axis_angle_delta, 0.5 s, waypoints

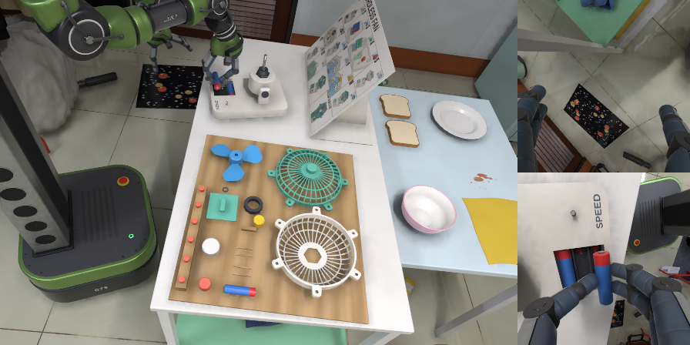R 503 -22 870, -20 3 -98, -97 14 20, 11, tips 0 -14 144, 12 14 146, -12 14 146. L 420 308 719, 37 11 -92, -89 -25 -39, 126, tips 0 75 145, 12 -74 147, -12 -74 147. Base. Camera 258 -885 1578, 28 55 -79, 94 -32 11

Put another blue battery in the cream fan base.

right position: 0.1 -0.2 -1.7; rotation: -0.85 -0.37 -0.38 0.4; gripper: 0.0; thumb: 0.0 1.4 -0.6; index: 0.0 -1.4 -0.6; middle: 0.0 -1.4 -0.6
left rotation: 1.00 0.03 0.04 0.1; index: 0.0 0.0 0.0; middle: 0.0 0.0 0.0
base: 0.0 0.0 0.0
